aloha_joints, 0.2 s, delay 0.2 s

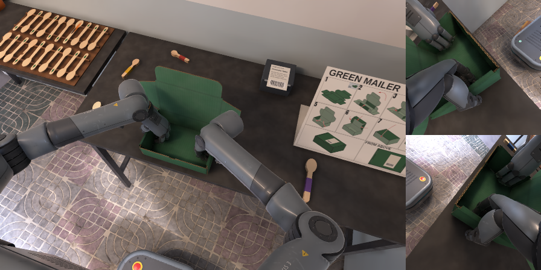R joints 55 45 -70 93 77 -63 -33, 569 -99 802, 0 -34 -94, 3 94 -34, 23, tips 17 26 123, 25 64 123, 6 67 123, -14 67 120. L joints 42 39 -50 90 67 -76 -44, 579 131 805, 2 34 -94, 1 94 34, 24, tips 16 -25 123, 25 -66 124, 6 -65 123, -14 -65 120. Torso joints 668. Base. Camera 209 -183 1659, 45 15 -88, 32 -95 0
[0.734, 0.683, -0.872, 1.577, 1.176, -1.332, -0.768, 0.25, 0.016, -0.025, 0.123, 0.025, -0.066, 0.124, 0.006, -0.065, 0.123, -0.014, -0.065, 0.120, 0.966, 0.780, -1.220, 1.623, 1.336, -1.106, -0.574, 0.24, 0.017, 0.026, 0.123, 0.025, 0.064, 0.123, 0.006, 0.067, 0.123, -0.014, 0.067, 0.120, 0.668, 0.000, 0.000, 0.000]

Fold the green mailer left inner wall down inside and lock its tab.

[0.731, 0.684, -0.866, 1.571, 1.187, -1.330, -0.780, 0.31, 0.017, -0.025, 0.124, 0.026, -0.072, 0.125, 0.006, -0.068, 0.124, -0.015, -0.067, 0.120, 0.963, 0.775, -1.217, 1.612, 1.347, -1.102, -0.590, 0.35, 0.017, 0.025, 0.124, 0.026, 0.078, 0.125, 0.006, 0.073, 0.126, -0.015, 0.068, 0.120, 0.668, 0.000, 0.000, 0.000]
